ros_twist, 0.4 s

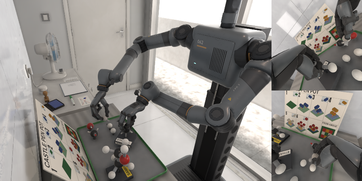R 599 -217 911, -20 45 -87, 98 5 -20, 17, tips 16 30 123, 25 62 124, 6 65 125, -14 43 57. L 534 -78 914, 27 14 -95, -94 -19 -29, 32, tips 17 -21 124, 25 -69 125, 6 -70 125, -14 -42 56. Base. Camera 839 536 1481, -44 -76 -47, -87 49 2

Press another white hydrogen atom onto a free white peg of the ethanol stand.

right_twist: {linear: {x: -0.005, y: 0.060, z: 0.023}, angular: {x: 0.15, y: 0.21, z: -0.02}}
right_gripper: {position: 0.002}
right_thumb: {thumb_x: 0.000, thumb_y: 0.000, thumb_z: 0.000}
right_index: {index_x: 0.000, index_y: 0.003, index_z: 0.000}
right_middle: {middle_x: 0.000, middle_y: 0.000, middle_z: 0.000}
right_ring: {ring_x: 0.000, ring_y: 0.000, ring_z: 0.000}
left_twist: {linear: {x: 0.008, y: 0.004, z: 0.023}, angular: {x: 0.01, y: 0.01, z: -0.72}}
left_gripper: {position: 0.016}
left_thumb: {thumb_x: 0.001, thumb_y: -0.011, thumb_z: -0.008}
left_index: {index_x: 0.000, index_y: 0.007, index_z: -0.004}
left_middle: {middle_x: 0.000, middle_y: 0.005, middle_z: -0.002}
left_ring: {ring_x: 0.000, ring_y: 0.000, ring_z: 0.000}
cmd_vel: {linear: {x: 0.000, y: 0.000}, angular: {z: 0.000}}
